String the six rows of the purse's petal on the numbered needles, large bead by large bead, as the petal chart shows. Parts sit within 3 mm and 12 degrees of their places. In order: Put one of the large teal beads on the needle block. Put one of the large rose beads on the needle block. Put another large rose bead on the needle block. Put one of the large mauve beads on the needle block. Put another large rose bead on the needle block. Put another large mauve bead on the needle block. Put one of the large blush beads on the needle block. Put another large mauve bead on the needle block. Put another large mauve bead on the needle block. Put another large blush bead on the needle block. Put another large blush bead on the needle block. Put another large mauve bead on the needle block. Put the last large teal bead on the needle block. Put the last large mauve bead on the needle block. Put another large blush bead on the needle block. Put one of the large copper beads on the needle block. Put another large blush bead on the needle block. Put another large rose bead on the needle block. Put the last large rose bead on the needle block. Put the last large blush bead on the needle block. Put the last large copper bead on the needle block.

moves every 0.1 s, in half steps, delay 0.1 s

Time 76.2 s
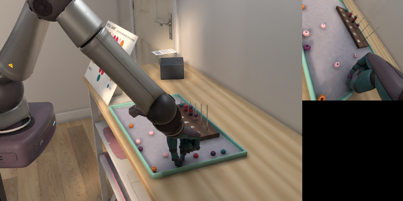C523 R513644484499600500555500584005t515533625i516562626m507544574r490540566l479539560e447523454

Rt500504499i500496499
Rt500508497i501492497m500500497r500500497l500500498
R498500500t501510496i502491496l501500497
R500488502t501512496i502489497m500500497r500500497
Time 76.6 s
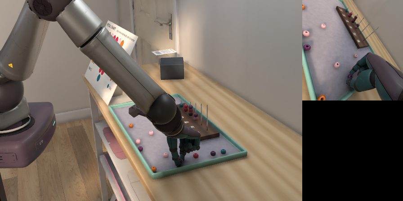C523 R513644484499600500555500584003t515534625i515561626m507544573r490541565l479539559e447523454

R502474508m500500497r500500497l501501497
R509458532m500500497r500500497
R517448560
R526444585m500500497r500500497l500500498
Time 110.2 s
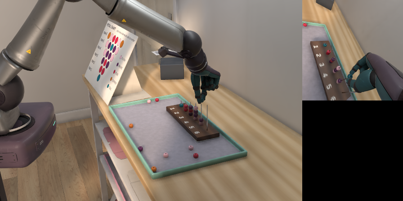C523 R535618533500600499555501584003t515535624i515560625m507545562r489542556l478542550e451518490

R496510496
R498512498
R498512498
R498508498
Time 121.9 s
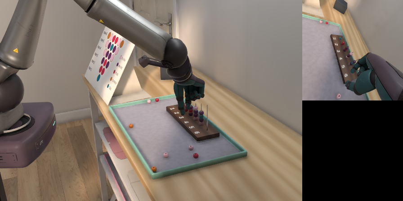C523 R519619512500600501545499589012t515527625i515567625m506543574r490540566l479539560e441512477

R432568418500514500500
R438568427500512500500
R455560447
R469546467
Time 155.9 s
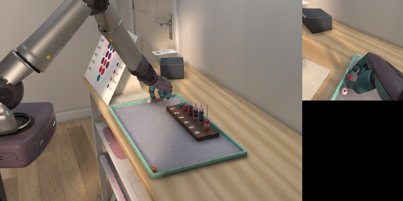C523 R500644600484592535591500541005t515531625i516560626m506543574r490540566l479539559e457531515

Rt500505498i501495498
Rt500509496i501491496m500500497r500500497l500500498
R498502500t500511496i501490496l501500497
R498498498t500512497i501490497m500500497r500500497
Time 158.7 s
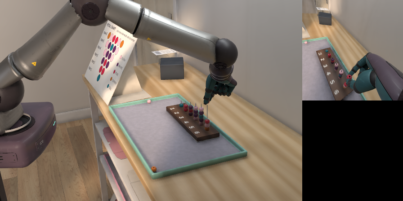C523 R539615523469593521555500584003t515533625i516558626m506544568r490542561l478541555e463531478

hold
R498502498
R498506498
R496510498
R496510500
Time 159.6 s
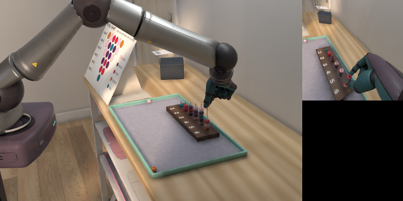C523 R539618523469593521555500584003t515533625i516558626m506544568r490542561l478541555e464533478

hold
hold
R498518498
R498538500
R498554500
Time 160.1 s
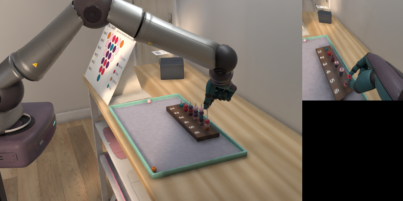C523 R539620523469593521555500584003t515533625i516558626m506544568r490542561l478541555e464533478

R498554500t501504499i501495499
R498540498t500501500i500498500
R498524498t500499500i500501500
R498508498t500497500i499503500
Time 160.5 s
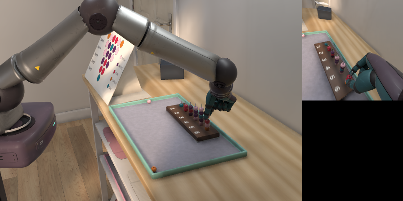C523 R539628523469593521555500584004t515532625i516559626m506544568r490542561l478541555e467537477

R496498498t500495499i499505499
R496482498t500494500i499508499m500500502r500500502l500500502
R498466498t500498500i500506499m500499504r500498503
R498444500i500503500r500498503e486478512
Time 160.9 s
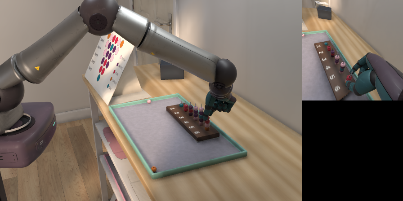C523 R539627523469593521555500584013t515526624i515565625m506544569r490541562l478541556e467537477

R496430502m500499503r500499503l500500501
R484436520500502500500t500501500m500500502l500500501
R471458541500504500500i500499500m500500502
R454482569500508502500m500501502
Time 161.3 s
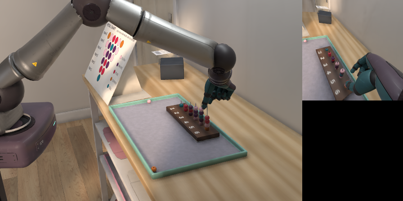C523 R538617524469593521555500583012t515527624i515567626m507543573r490540565l478541558e464532479

R440498591500514500500r500500501l501499501
R430510604500520500500
R427516608500524500500
R427520608500526500500l500499501
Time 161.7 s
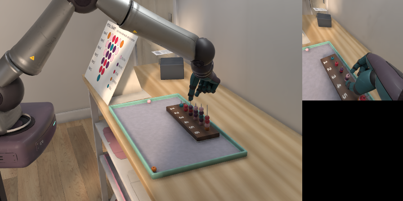C523 R528617540470593523562500578012t515528624i515566625m507544574r490540566l479540559e457524484

R427524608500528500500
R427526608500528500500
R426528606500528500500
R426530606500528500500
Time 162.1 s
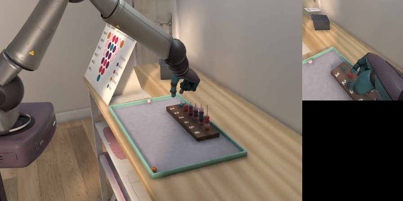C523 R516622559474593528574500567012t515528624i515566625m507544574r490540566l478539559e451519490

R426532604500528500500
R426534606500526500500
R428536604500526498500
R430540600500522498500
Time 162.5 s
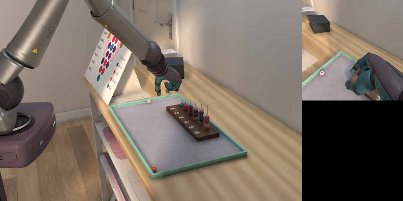C523 R503628577479592532584501554012t515528624i515566625m507544574r490540566l478539559e449518498

R436542592500518498500e527532537
R450540569500512500500
R467532547
R485518522
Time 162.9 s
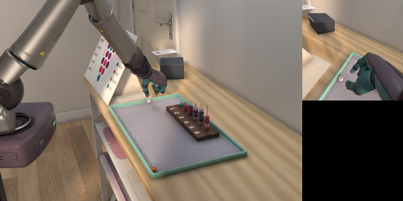C523 R493635592482593533589500546012t515528624i515566625m507544574r490540566l478539559e452522505

hold
R496500500
hold
hold
R494516504
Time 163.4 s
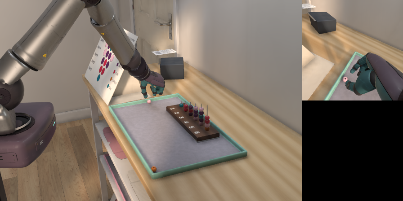C523 R492637594483593534589500545012t515528624i515566625m507544574r490540566l478539559e454525506

R492530508
R492538512502500500500
R492532510
R494522508
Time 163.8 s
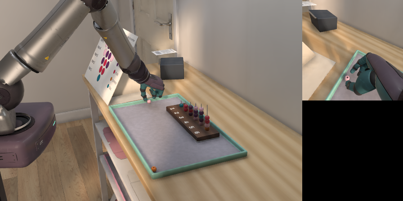C523 R491641595482592534589501545012t515528624i515566625m507544574r490540566l478539559e459529505

R494514504
hold
hold
hold
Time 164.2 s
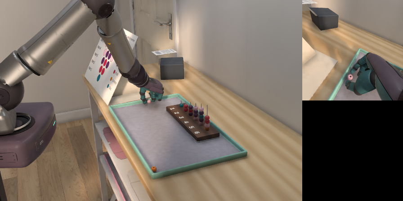C523 R491644596483592534589500545012t515528624i515566625m507544574r490540566l478539559e462533505

Rt499505500i500495500
hold
Ri500495500
Rt500506500i501495500
Rt500506500i501495500
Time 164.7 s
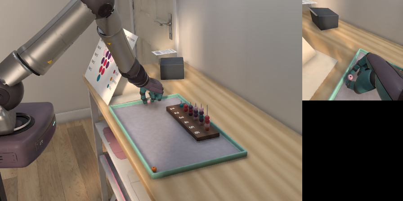C523 R490644596482592534589500545007t515530625i515561626m507544574r490540566l478539559e462532505

Rt500507499i501494500
Rt499506498i500496499
Rt500510497i501492497m500500497r500501498l501500498
R500500498t500512496i501490496r500500497
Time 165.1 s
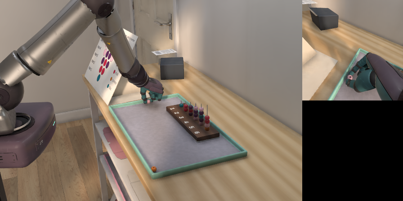C523 R490644596482592534589500545004t516532625i516558626m507544574r490540566l478539559e462532505

R500490496t500513496i502489496m500500497r500500497l501501497
R506476490m500500497r500500497
R519458466500496498500t500510497i501491497m500500497r500500497l501500498
R535446439500492498500t501507498i501494498m500500497r500500497l500500498
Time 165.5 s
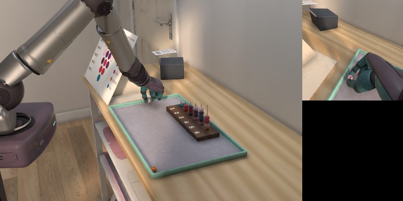C523 R491642596482592534589500545002t515533625i516558626m507544570r490540562l479540556e461531505

R550442415500486500500t501506499m500500497l500500498
R558444403500482500500r500501499l500501499
R564446396500478500500i501494498
R565450392500476500500t501507498m500500501
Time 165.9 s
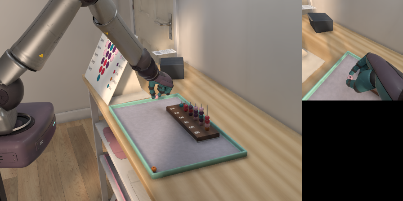C523 R500633582480592533585500552003t515532625i516558626m507544567r490540560l479540554e454523499

R565452390500474500500
R565454390500474500500e495492462
R565456390500472500500e503500464
R565458390500472500500
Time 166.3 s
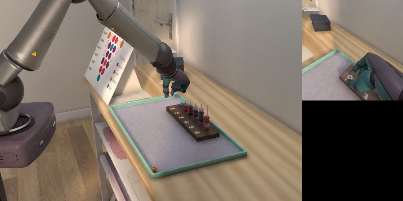C523 R512625564476592529576499565003t515533625i516558626m507544568r490541560l479541554e452519491

R567460390500472500500
R567462390500474500500
R567464388500476502500
R565468388500478502500
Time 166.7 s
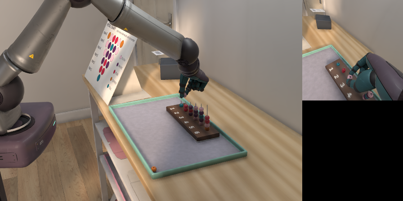C523 R524618546472593525565499576003t515533625i516558626m507544568r490541560l479541554e454521485

R565474390500480500500
R562482397500484500500
R548496419500488500500
R531506445
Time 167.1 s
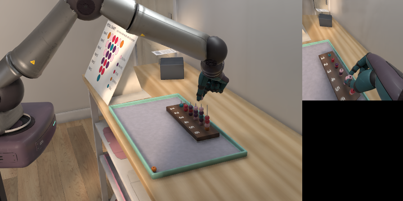C523 R536614528469592521556500583003t515533625i516558626m507544568r490541560l479541554e460528478

R515508472
hold
R500500496
hold
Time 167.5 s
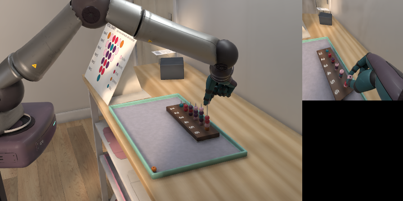C523 R539615523468592521554500584003t515533625i516558626m507544568r490541560l479541554e464532476

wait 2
R496500502
R496504502
R496508502
R496510500
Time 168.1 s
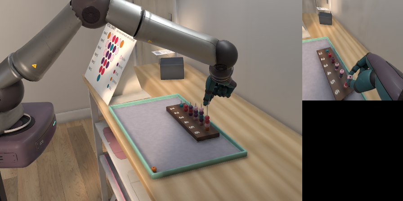C523 R539616523468592521554500584003t515533625i516558626m507544568r490541560l479541554e464532476

R498512500t502507499l500500501
R498512498
R498512498
R498512498
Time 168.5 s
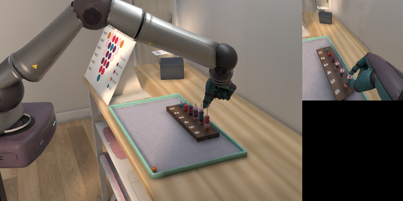C523 R539618523468592521554500584003t516533625i516558626m507544568r490541560l478541555e464533476

R498512498
R498512500
R498510500
R498510500
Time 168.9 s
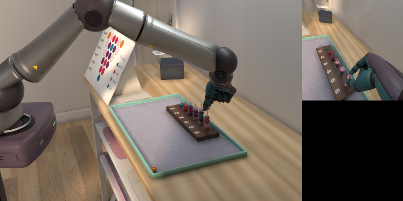C523 R539620523468592521554500584003t516533625i516558626m507544568r490541560l478541555e465534475

R498512498
R496512498
R496512498
R498512500
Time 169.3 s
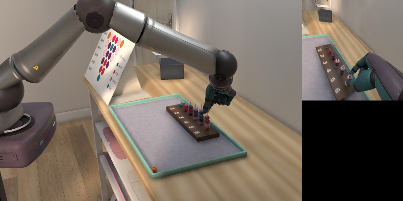C523 R539623523468592521554500584003t516533625i516558626m507544568r490541560l478541555e466535475

R498512500
R498510500t500503499i500497499
R498508500t500501500i500500501
R498506498t500498500i500502500
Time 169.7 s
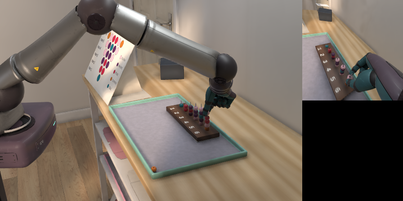C523 R539625523468592521554500584004t516532625i516559626m507544568r490541560l478541555e466536475

Rt500496500i500504500
Rt500493499i499508499m500500502r500500501l500500501
Rt499495499i499506499m500499503r500500502l500500502
Rt499498499m500499504r500499503
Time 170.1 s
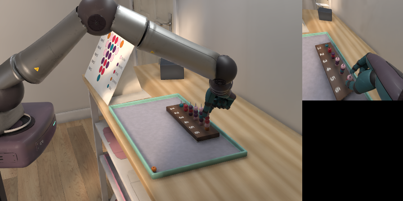C523 R539626523468592521554500584012t516527625i515565626m507544569r490541561l478541555e467537475

Rt500501500r500499503l500500502
R498496500t500501500m499500502r500500502
R498482500t500501500m499500502r500500502
R496464498r500500502l501499502
